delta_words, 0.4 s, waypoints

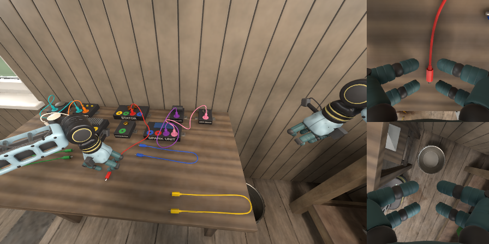R 413 381 320, -5 98 17, 97 0 26, 22, tips 19 -19 109, 19 19 109, -19 19 109, -19 -19 109. L -297 499 282, 0 100 3, 100 0 -7, 22, tips 19 19 109, 19 -19 109, -19 -19 109, -19 19 109. Base. Camera 527, 0 68 74, 100 0 0

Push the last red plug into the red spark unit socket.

R right 0 open 1t500500500i500500500m500500500r500500500 L right 4 down 25 away 1 tipaway 0t500500500i500500500m500500500r500500500 B500500500
